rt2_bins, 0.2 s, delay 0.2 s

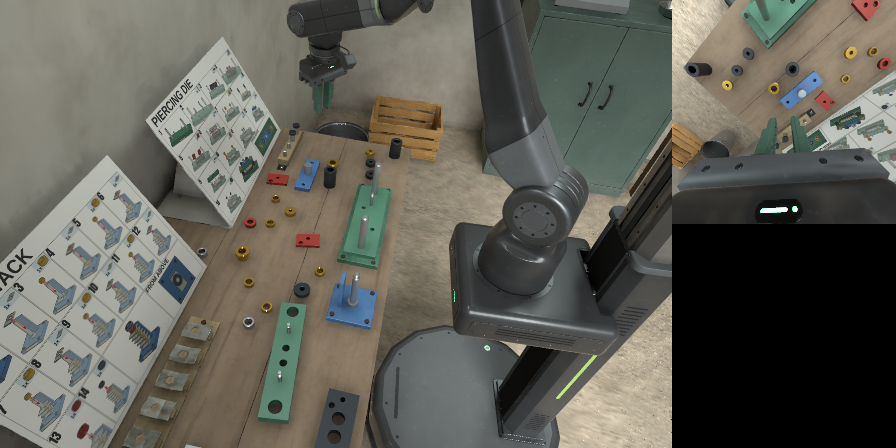R 517 -325 195, -1 0 -100, 64 77 0, 20. Base. Camera 381 665 775, 6 -71 -70, -99 -14 6

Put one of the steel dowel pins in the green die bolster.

0 152 116 100 128 128 102 210 128 128 128
